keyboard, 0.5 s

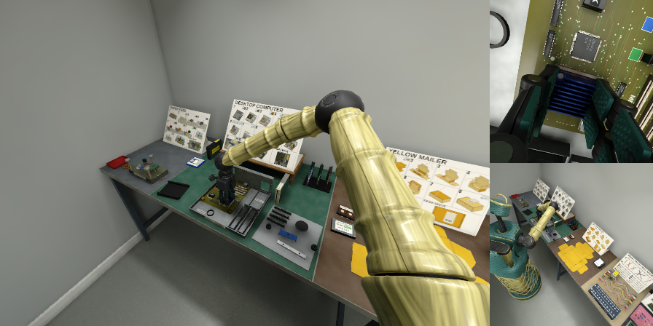R -90 683 658, 0 100 0, 49 0 87, 39. Base. Head -10 35. Camera 727, 0 57 82, 100 0 0

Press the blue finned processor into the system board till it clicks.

> a1 f8 s1 x10
